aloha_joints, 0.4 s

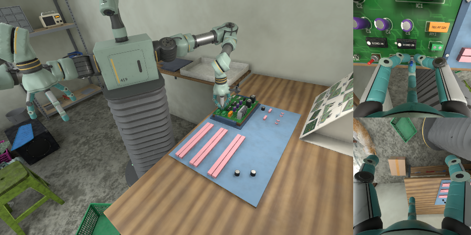R joints 111 58 -75 122 -119 143 103, 354 -282 318, 0 0 -100, 0 100 0, 142, tips 0 -82 147, 71 41 147, -71 41 147. L joints 57 99 -79 139 -133 87 -6, 246 439 54, 4 6 -100, 91 -41 1, 9, tips 0 12 146, 11 -7 146, -10 -6 145. Torso joints 337. Base. Camera 996 19 624, -79 16 -59, 28 95 -12
[1.003, 1.722, -1.380, 2.425, -2.325, 1.517, -0.100, 0.06, 0.000, 0.012, 0.146, 0.011, -0.007, 0.146, -0.010, -0.006, 0.145, 1.929, 1.020, -1.310, 2.126, -2.074, 2.505, 1.805, 1.00, 0.000, -0.082, 0.147, 0.071, 0.041, 0.147, -0.071, 0.041, 0.147, 0.337, 0.000, 0.000, 0.000]

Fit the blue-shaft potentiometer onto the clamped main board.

[0.990, 1.709, -1.399, 2.411, -2.335, 1.494, -0.087, 0.00, 0.000, -0.001, 0.138, -0.006, 0.003, 0.135, 0.005, 0.003, 0.136, 1.930, 1.014, -1.313, 2.120, -2.076, 2.505, 1.803, 1.00, 0.000, -0.082, 0.147, 0.071, 0.041, 0.147, -0.071, 0.041, 0.147, 0.336, 0.000, 0.000, 0.000]
